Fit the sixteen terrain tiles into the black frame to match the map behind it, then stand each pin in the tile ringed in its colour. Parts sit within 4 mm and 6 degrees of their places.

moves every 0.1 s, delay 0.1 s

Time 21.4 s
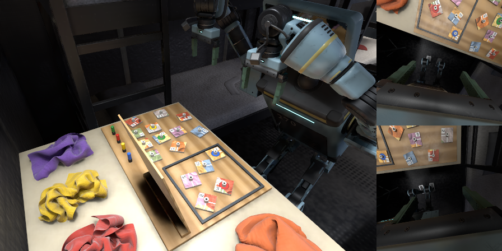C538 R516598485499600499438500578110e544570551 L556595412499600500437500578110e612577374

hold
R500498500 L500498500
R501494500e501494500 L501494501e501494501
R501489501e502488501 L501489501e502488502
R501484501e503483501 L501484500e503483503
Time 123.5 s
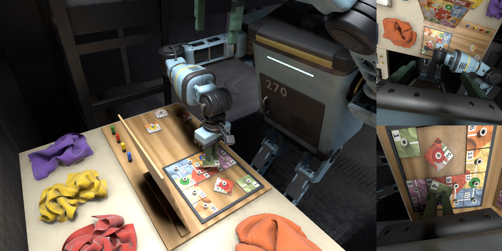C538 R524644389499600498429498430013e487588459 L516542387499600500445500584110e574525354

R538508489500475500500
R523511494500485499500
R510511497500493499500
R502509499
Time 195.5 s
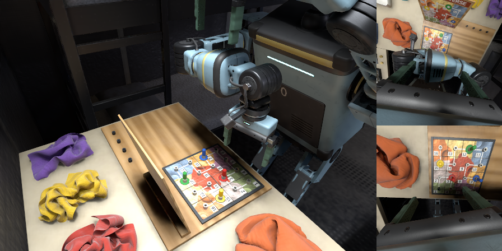C538 R541617368499600498425500566110e501574434 L516543387499600500445500584110e575525354

hold
hold
hold
R500500500
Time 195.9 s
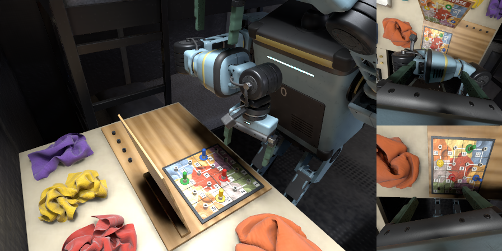C538 R541617368499600499425500566110e501574434 L516542387499600500445500584110e574525354

hold
hold
hold
hold
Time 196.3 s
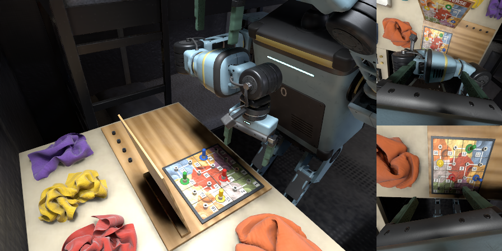C538 R541617368499600499425500566110e501574434 L516542387499600500445500584110e575525354

done
